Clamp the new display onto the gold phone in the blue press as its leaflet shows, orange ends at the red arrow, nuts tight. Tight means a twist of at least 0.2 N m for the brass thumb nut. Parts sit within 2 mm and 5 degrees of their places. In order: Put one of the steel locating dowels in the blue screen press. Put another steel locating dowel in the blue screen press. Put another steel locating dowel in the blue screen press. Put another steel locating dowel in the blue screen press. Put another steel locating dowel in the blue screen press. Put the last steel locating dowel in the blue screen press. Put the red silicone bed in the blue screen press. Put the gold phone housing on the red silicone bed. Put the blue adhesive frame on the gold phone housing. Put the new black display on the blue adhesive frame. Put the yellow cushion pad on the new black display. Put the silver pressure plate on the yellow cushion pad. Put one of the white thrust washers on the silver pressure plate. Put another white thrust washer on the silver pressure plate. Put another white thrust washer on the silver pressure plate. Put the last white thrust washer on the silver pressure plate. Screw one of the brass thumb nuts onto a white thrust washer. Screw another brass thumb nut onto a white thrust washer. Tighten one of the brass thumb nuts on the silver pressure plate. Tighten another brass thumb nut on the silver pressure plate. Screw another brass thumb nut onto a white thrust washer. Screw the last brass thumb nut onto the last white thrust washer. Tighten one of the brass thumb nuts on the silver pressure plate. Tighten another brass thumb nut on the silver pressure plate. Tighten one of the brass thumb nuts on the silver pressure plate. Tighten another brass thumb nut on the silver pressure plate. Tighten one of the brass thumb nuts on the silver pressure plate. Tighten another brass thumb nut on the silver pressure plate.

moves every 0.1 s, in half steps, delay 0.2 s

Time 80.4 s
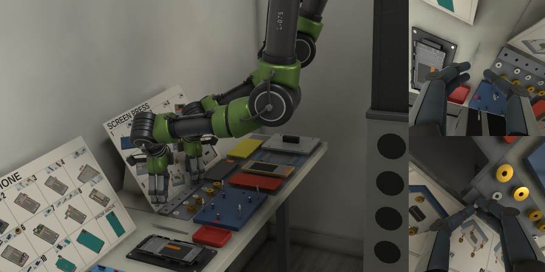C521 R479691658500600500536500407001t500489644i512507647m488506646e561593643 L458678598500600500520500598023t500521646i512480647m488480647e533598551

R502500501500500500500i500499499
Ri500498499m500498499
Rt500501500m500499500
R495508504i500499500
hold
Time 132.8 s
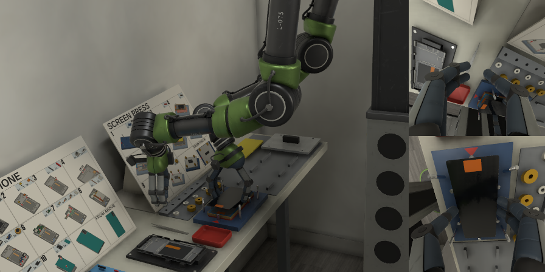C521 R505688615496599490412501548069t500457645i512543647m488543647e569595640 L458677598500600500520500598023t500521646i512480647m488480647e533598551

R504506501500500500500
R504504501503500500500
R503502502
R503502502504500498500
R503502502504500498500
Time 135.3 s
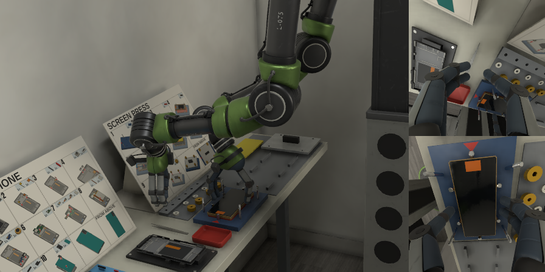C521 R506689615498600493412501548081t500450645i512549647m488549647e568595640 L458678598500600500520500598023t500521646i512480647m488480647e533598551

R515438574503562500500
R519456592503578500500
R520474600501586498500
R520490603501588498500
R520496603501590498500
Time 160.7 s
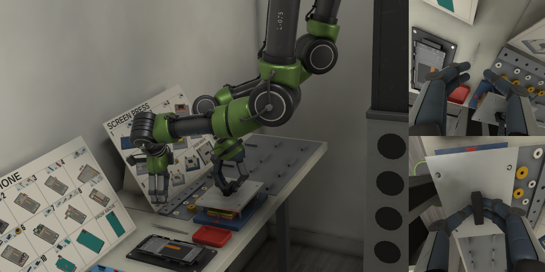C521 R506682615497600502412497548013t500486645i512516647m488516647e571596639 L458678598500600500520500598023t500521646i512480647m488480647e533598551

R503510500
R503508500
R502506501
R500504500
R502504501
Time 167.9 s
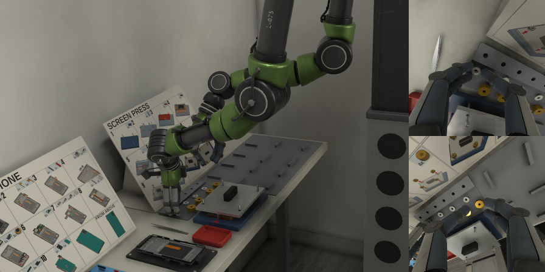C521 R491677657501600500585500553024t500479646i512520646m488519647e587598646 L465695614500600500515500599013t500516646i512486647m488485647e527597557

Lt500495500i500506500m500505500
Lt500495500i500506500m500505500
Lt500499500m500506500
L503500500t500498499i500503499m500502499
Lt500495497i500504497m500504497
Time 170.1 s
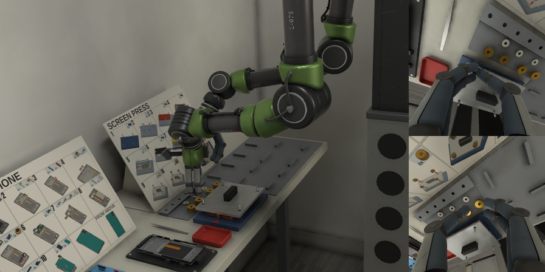C521 R491677657500600500585500553024t500479646i512520646m488519647e587598646 L482680609500600500515500599000t500508645i512494647m488492646e547599543

hold
hold
hold
hold
L503500500t500495498i500505498m500504498
L504502498t500496498i500504498
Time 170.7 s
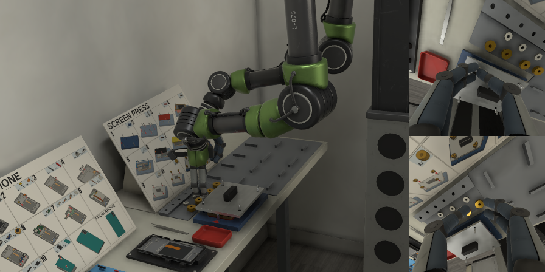C521 R491677657500600500585500553024t500479646i512520646m488519647e587598646 L485680608500600500515500599000t500508645i512494647m488492646e549598542

L503504500t500496499m500503499
Lt500497499i500503499
L503502500
L501502498499500502500m500502499
L501504498
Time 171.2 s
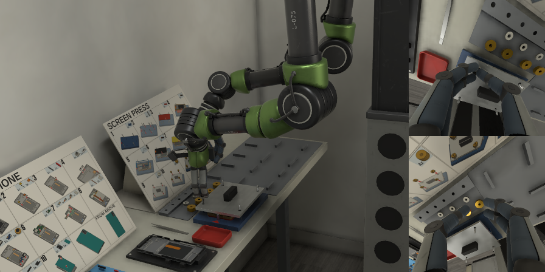C521 R491677657501600500585500553024t500479646i512520646m488519647e587598646 L485680608500600500515500599000t500508645i512495647m488492646e549598542

L501506498
L501506498t500498499
L503508500
L503508500
L503506500i500502499
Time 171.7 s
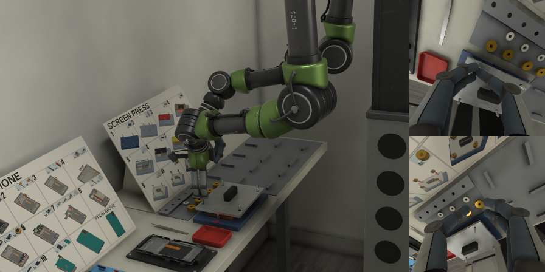C521 R491677657501600500585500553024t500479646i512520646m488519647e587598646 L485681608500600500515500599000t500508645i512495647m488492646e549598542

hold
hold
hold
Lm500502500
Lt500500499i500500499m500500499
Lt500504500i500495500m500497500
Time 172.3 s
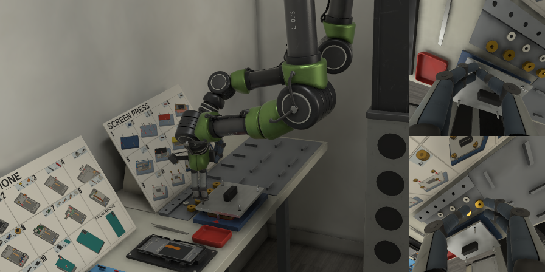C521 R491677657501600500585500553024t500479646i512520646m488519647e587598646 L485683608500600500515500599000t500508645i512494647m488492646e549598542

Lt500507501i500492500m500494500
hold
hold
Lt500504500i500495500m500496500
Lt500506500i500494500m500494500
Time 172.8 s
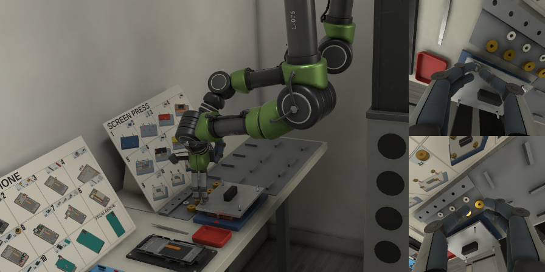C521 R491677657501600500585500553024t500479646i512520646m488519647e587598646 L486683608500600500515500599009t500513645i512488646m488487646e549598542

hold
hold
hold
L502486501
L499474504
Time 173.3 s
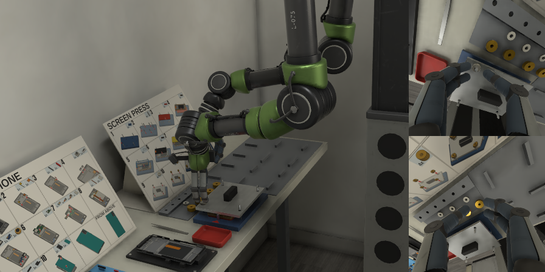C521 R491677657501600500585500553024t500479646i512520646m488519647e587598646 L485683608500600500515500599022t500520646i512481647m488481646e549598542

L488476519
L474488538t500501500i500499500
L457502560
L448514576
L446526579
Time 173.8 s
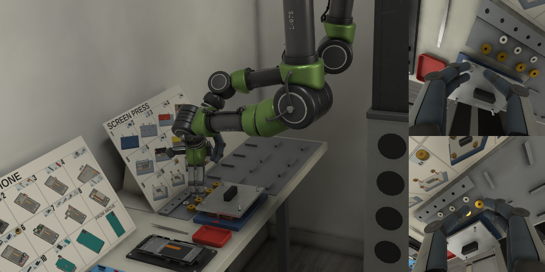C521 R491677657500600500585500553024t500479646i512520646m488519647e587598646 L483679612500600500515500599023t500521646i512481647m488481646e547599543

L452536571m500499500
L466538549
L480536527
L493526512
L499516504
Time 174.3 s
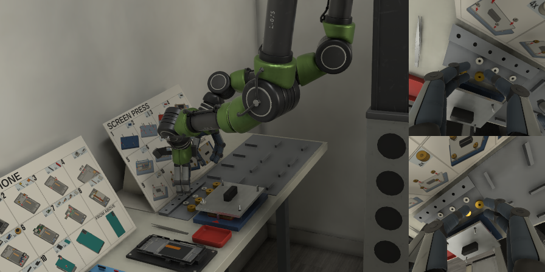C521 R491677657501600500585500553024t500479646i512520646m488519647e587598646 L472687627500600499515501599024t500521646i512480647m488480646e530598557

L502508501
hold
L500502500
hold
hold
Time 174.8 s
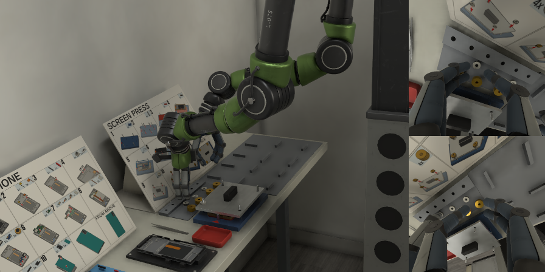C521 R491677657501600500585500553024t500479646i512520646m488519647e587598646 L472689628500600500515501599024t500521646i512480647m488480646e528597559

hold
L501510498
L500522500501500498500
L500526500
L502522501
L503516500
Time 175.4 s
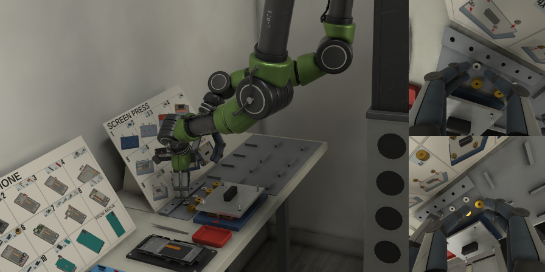C521 R491677657500600500585500553024t500479646i512520646m488519647e587598646 L472691628500600500515500599024t500521646i512480647m488480646e528597560

L503510500
hold
hold
hold
L500500500
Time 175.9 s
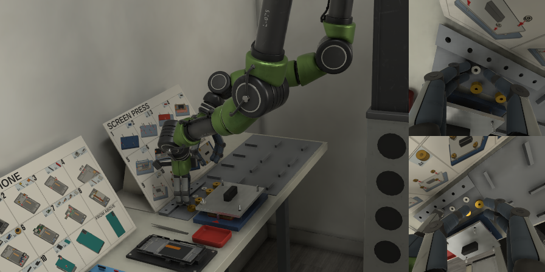C521 R491677657500600500585500553024t500479646i512520646m488519647e587598646 L472695628501600500515500599023t500521645i512480647m488480646e526597561

Lt500496500i500505500m500504500
hold
Lt500495500i500505500m500504500
Lt500495500i500505500m500504500
Lt500495500i500505500m500504500
Lt500495500i500505500m500504500
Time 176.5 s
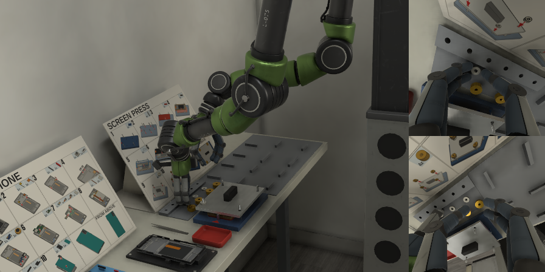C521 R491677657501600500585500553024t500479646i512520646m488519647e587598646 L472695628500600500515500599014t500516645i512485647m488484646e526597561

Lt500495500i500505500m500504500
Lt500495500i500505500m500504500
Lt500495500i500505500m500504500
Li500505500m500504500
Lt500499500i500502499m500501500
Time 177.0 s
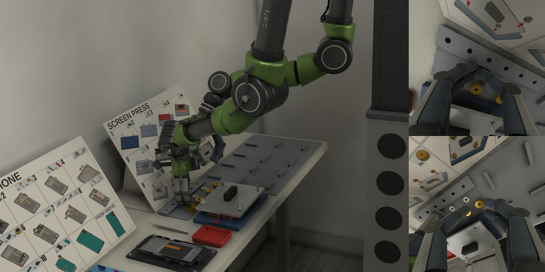C521 R491677657500600500585500553024t500479646i512520646m488519647e587598646 L472695628500600500515500599000t500508645i512492647m488490647e526597561

Lt500498499i500503498m500502499
Lt500495497i500506497m500504498
Lt500494497m500505498
Lt500495497m500504498
hold
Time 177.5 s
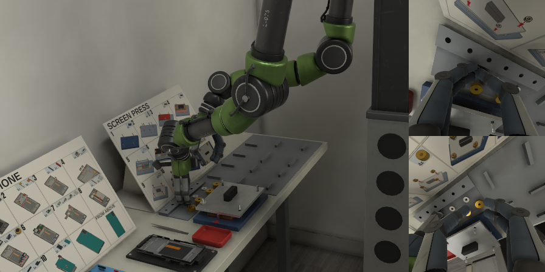C521 R491677657501600500585500553024t500479646i512520646m488519647e587598646 L472695628500600500515500599000t500506645i512493647m488491647e526597561

Lt500495498i500505498
L501494498
L501484498
L504462498
L509442494
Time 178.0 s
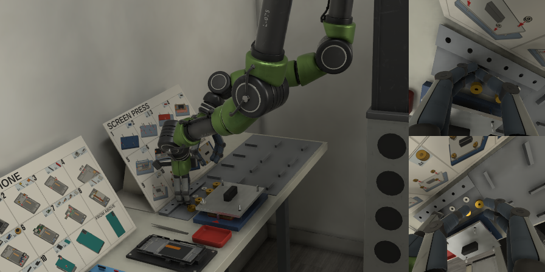C521 R491677657501600500585500553024t500479646i512520646m488519647e587598646 L472694628500600500515500599000t500506645i512493647m488491646e526597561

L527424480
L544416465
L565432446t500494497i500506497m500505498
L580454433t500493497i500507497
L590478423m500506498
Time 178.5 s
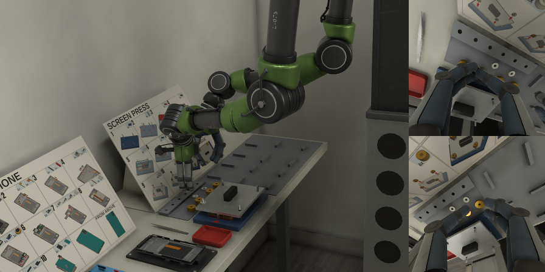C521 R491677657501600500585500553024t500479646i512520646m488519647e587598646 L476681625500600500515500599000t500506645i512493647m488491646e534598554

L594492418
L597498418
L596500419
L592502424t500494497i500506497m500505498
L583506430t500495498i500505498m500504499
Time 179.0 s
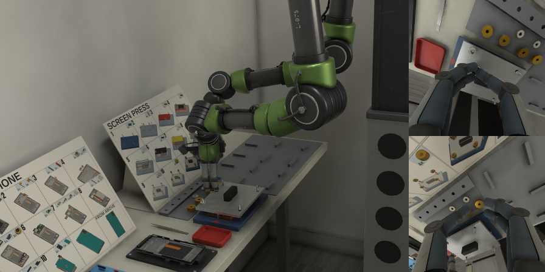C521 R491677657501600500585500553024t500479646i512520646m488519647e586598646 L497677606500600500515500599000t500506645i512493647m488491646e557596534

L564510445m500504498
L543514462
L526512479
L516510489
L509506494
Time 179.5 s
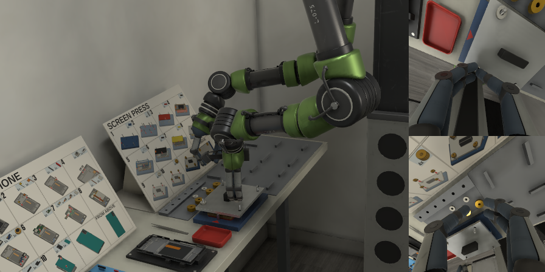C521 R491677657500600500585500553024t500479646i512520646m488519647e586598646 L510679595500600500515500599000t500507645i512493647m488491646e567592525

hold
hold
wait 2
L501500498t500496498i500504498m500502499
L500502500499500502500t500497498i500503498
L500504500t500498499i500503499
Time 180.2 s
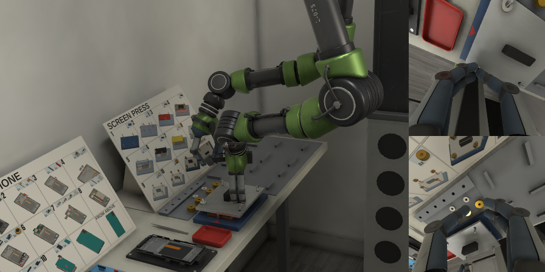C521 R491677657501600500585500553024t500479646i512520646m488519647e586598646 L510680594500600500515500599000t500507645i512493647m488491646e568592524

Lm500501499
L501504498
Lm500501500
L501504498
L503506500
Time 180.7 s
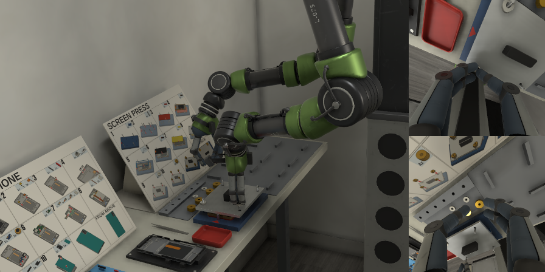C521 R491677657501600500585500553024t500479646i512520646m488519647e586598646 L510681594500600499515501599000t500507645i512494647m488491646e567592524

L503508500
L501508498
L501506498
L501506498
hold
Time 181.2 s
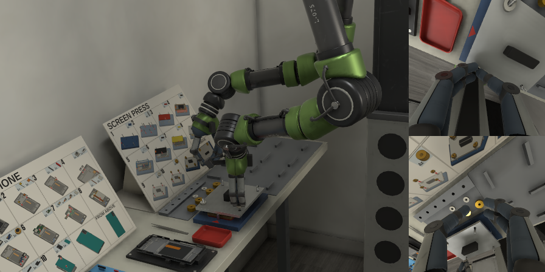C521 R491677657501600500585500553024t500479646i512520646m488519647e586598646 L510682594500600500515500599000t500507645i512494647m488491646e567592524

hold
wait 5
L502500497
hold
hold
R490508483 Li500502499
